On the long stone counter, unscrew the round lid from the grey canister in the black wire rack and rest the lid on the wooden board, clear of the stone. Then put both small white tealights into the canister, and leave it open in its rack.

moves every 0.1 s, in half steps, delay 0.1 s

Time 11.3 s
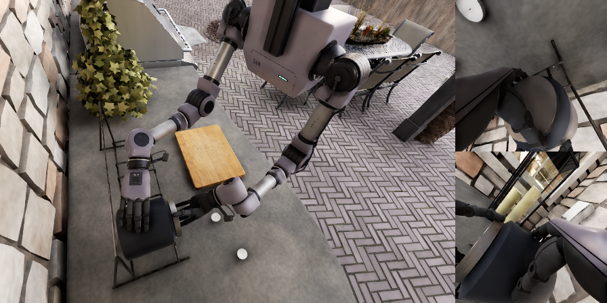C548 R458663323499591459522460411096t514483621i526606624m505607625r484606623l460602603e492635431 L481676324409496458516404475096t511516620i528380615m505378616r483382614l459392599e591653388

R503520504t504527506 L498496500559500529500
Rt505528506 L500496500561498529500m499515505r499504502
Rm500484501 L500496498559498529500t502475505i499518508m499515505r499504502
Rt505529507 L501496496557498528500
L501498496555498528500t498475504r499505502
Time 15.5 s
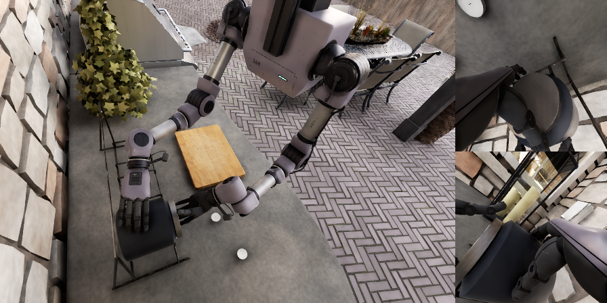C548 R458663323499590457521459411096t514484622i526606624m505607625r484606621l460602603e492635431 L480675325409494458514402484096t516537607i529368604m505367605r481367602l455375582e591653389

Rt505538506 L503502504498500498500
Rr500499501
Rm500478502 L502502502
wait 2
Rm500478501 L502504502
Rr500499500
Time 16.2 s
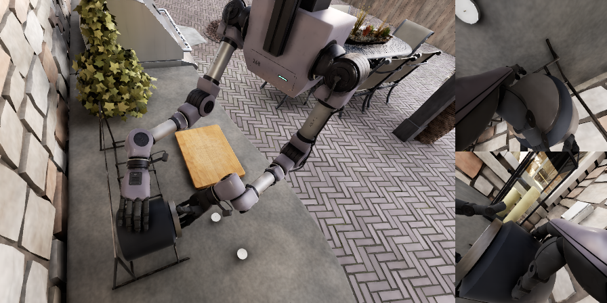C548 R458663323499590457522459412096t515485622i526606624m505607625r484606622l460602603e492635431 L480675325409494459510401491096t516537607i529368604m505367605r481367602l455375582e590654390

Ri498480505
hold
Rm500477501
Ri498479505 Lt500498501i500502502m500502502r500502502l500502503
L502500502500500498500t500494504i499505505m500505505r501505505l501504506
L502500502498500498500l501505506
Lt499496505i499505504m500505504r501505505l501504505
L502502502498500498500t499496505i499505504m500505504r501505504l501504504
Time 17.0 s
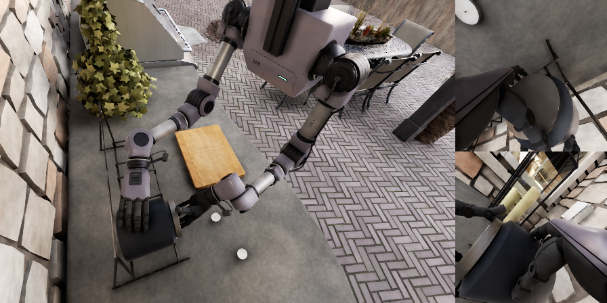C548 R458663323499590457522459412096t515484622i526606624m505607625r484606622l460602603e492635431 L480675325409495459510401492096t516532610i529372608m505371609r482371606l456379587e590654391

L502502502496500499500t500495504i499505504m500505504r501506504l501504504
L502500502496500499500t500495503i500504504m500504504r501506504l501504504
L502500502498500498500i500499499m500505504r500504504l501503504
Rm500477501 L500500500498500498500m500501500r500504503l501504504
L500500500m500500499r500504503l501505504
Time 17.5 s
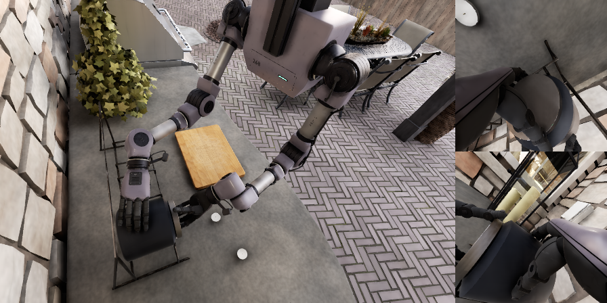C548 R458663323499590457522459412096t515484622i526606624m505607625r484606622l460602603e492635431 L480675325409495459508400495096t515525617i528376612m505377615r482379612l457385593e590654391

Ri498479504 L500500500498500498500r501505504l501505504
Ri498480504 L502500502496500499500t500499500r500504503l501505503
L502500502496500499500i500499500r500501500l501505503
Rm500476501 Lt500499500l501505503
Rr500499500 Lt500497501l501504503
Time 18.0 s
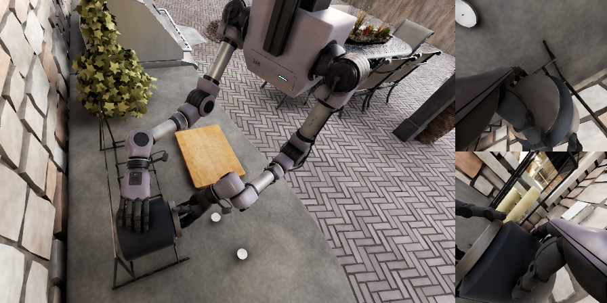C548 R458663323499590457522459412096t515485622i526606624m505607625r484606622l460602603e492635431 L480675325409495459507400498096t515523618i528374611m505376614r483384616l459394600e590654392

L502502500513500506500t500496502l501503503
Rt505537506 L504502499532500513500r500499500l501503502
Ri498479505 L506502497552500522500l501504502
L506502497565500529500t500499500l501504502
L506502497570500532500t500501499i500503502r500499499l498490493
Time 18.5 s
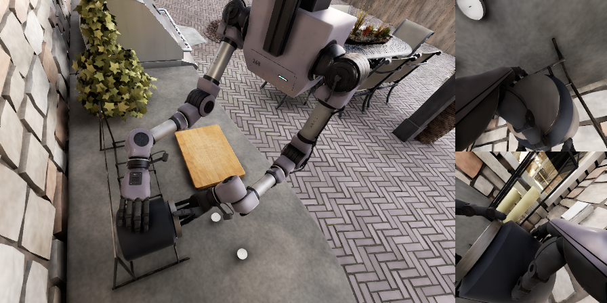C548 R458663323499590457522459412096t515484622i526606624m505607625r484606622l460602603e492635431 L480675325409495458517404476096t515520619i528374611m505376614r483382615l461401605e591653388

L504502497570500532500t500493503i500507504m500503501l497485490
L504504497570500532500t500483505i499511505m500506502r500501500
L504504497572500532500t500481505i500511505m500506502r500503501
Ri498479505 L504504497570500532500i500510505m500506502r500503501
L504504499570500532500t501482504i499512506m500508504r500503501l500501501
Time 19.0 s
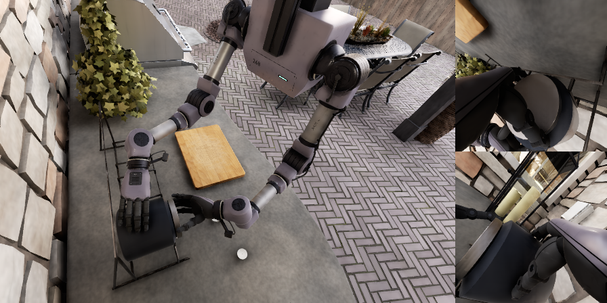C548 R458663323499591458522459411096t515484622i526606624m505607625r484606621l460602603e492635431 L481677324411498455539448424096t515515621i528377612m505377614r483382614l458388596e590652381

L504504499570500532500m500509504
L502504500569500530500i499513506
Rm500475500 L502504500559498525500i499513506
L504502499541498520500
L504500497524500511500
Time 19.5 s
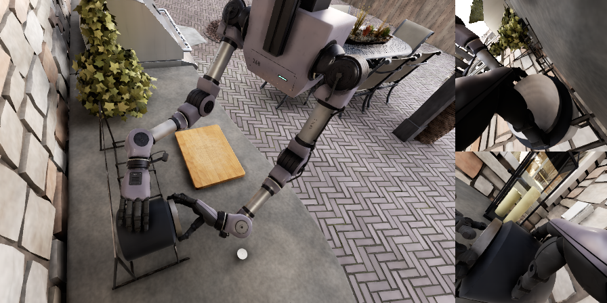C548 R458663323499591458522459411096t515484622i526606624m505607625r484606621l460602603e492634431 L481678324411501455545513411096t515514621i528377612m505377615r483382614l458389597e584651379

L504500497
Ri498479504
hold
hold
Rm500476501
